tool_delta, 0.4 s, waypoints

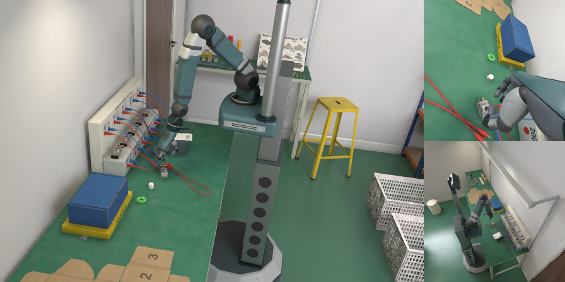R -120 911 1529, 17 95 27, -72 31 -63, 13, tips 17 27 107, 18 66 107, 6 44 74. Base. Camera 1824, 4 47 88, 100 -8 0

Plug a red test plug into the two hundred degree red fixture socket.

R503497499500500500501t500500500i500500500m500500500 B419500500
